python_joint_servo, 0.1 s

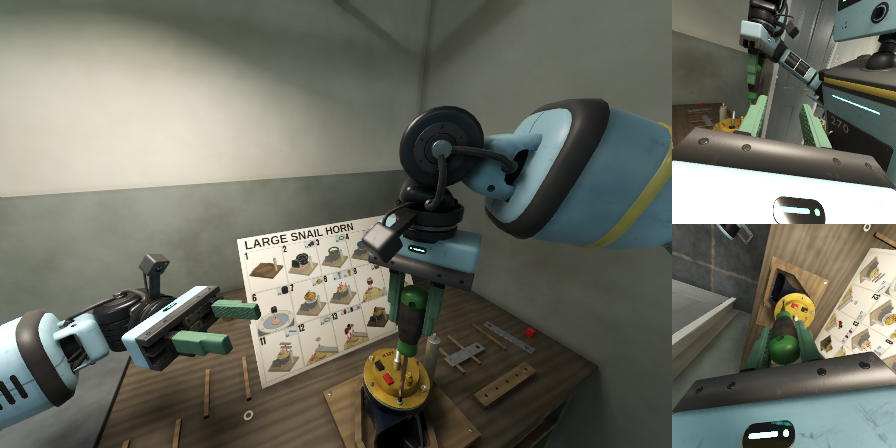R joints 142 27 -84 97 -68 102 -75, 466 -98 252, 1 1 -100, 53 85 1, 32. L joints 99 55 -72 101 1 64 -92, 454 124 248, -30 -93 20, -95 30 0, 46. Torso joints 377. Base. Camera 218 0 470, 94 0 -34, 0 -100 0
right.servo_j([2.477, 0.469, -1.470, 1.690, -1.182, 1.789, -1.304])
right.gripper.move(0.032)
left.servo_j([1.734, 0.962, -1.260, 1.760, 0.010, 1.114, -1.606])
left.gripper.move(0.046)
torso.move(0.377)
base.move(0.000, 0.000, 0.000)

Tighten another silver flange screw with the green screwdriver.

right.servo_j([2.529, 0.472, -1.544, 1.694, -1.141, 1.740, -0.798])
right.gripper.move(0.000)
left.servo_j([1.736, 0.962, -1.260, 1.761, 0.010, 1.114, -1.605])
